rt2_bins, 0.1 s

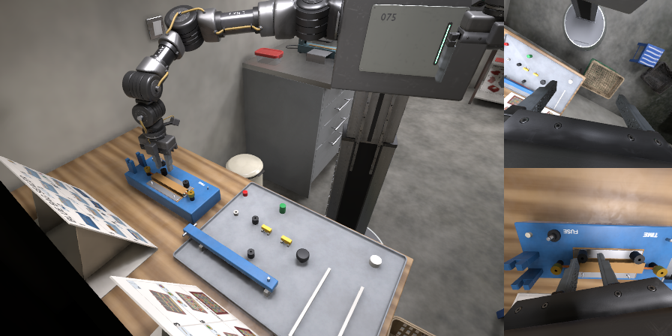R 357 -676 104, 0 0 -100, 7 100 0, 34. L 296 111 466, 0 0 -100, 0 100 0, 110. Camera 991 -151 714, -73 -24 -64, -30 95 -2

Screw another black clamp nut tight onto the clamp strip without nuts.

0 132 149 129 128 128 159 175 128 128 128 128 128 128 0
